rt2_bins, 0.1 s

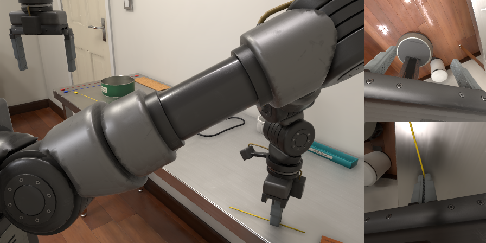R 329 -596 13, 0 0 -100, 92 -39 0, 2. L 454 -59 308, 0 0 -100, 0 -100 0, 110. Camera -246 -455 484, 91 10 -40, 11 -99 0

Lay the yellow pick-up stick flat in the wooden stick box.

0 132 127 136 128 128 121 255 128 128 128 128 128 128 0
